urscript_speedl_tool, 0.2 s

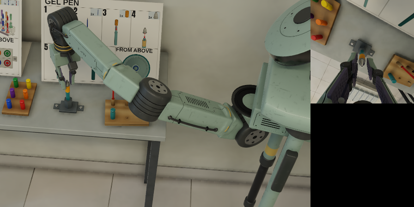R -200 1209 1207, 0 100 0, 90 0 43, 20. Camera 1341, 5 73 68, 100 -7 0

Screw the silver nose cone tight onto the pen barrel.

speedl(in_tool([0.000, 0.000, 0.000, 0.00, 0.00, -0.02]), a=5)
rq_move(255)
